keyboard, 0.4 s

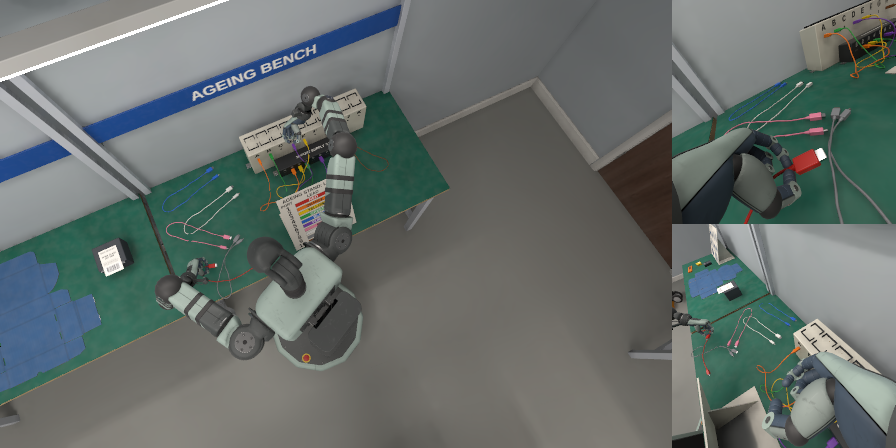R -137 1369 750, 5 60 -80, -76 54 36, 10, tips 14 23 91, 14 56 91, 5 37 62, -8 34 55. L -510 1675 330, 42 89 17, 38 -1 -93, 0, tips 14 -30 91, 18 -43 92, 6 -37 54, -9 -34 49. Base. Camera 2523, 2 95 30, 100 -2 0

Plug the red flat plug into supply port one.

R> x1 L> d17 r77 w51 q7 middle 0 -1 -1 ring 0 -1 -1
